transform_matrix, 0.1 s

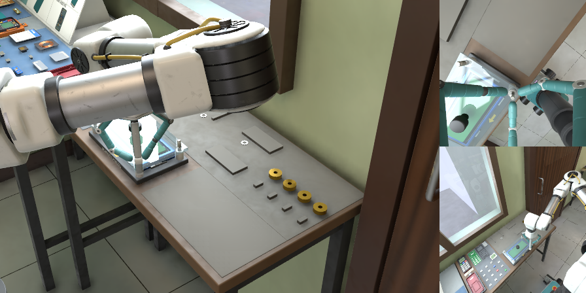R 390 -27 26, 0 0 -100, -98 -18 0, 21, tips 0 -17 168, 15 9 168, -15 9 167. Base. Camera 42 -926 782, 42 69 -59, 86 -51 1
matrix: 0.176 -0.984 0.002 0.390 -0.984 -0.176 -0.001 -0.027 0.001 -0.002 -1.000 0.026; gripper: 0.021; thumb: 0.000 -0.017 0.168; index: 0.015 0.009 0.168; middle: -0.015 0.009 0.167
base: 0.000 0.000 0.000

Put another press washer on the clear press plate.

matrix: 0.167 -0.986 0.001 0.394 -0.986 -0.167 0.000 -0.024 0.000 -0.001 -1.000 0.057; gripper: 0.022; thumb: 0.000 -0.017 0.167; index: 0.014 0.009 0.168
